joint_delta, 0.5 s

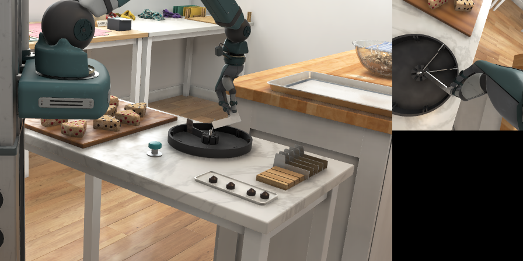R joints -35 53 77 49 -77, 542 299 88, 22 -56 -80, -29 74 -60, 0, tips 15 41 124, 23 54 125, 7 53 124. Torso joints 670. Base. Camera 56 -1306 534, 22 93 -30, 98 -21 8

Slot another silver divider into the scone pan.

R500509507484473500t502516493i498492496m499493497 B500500500
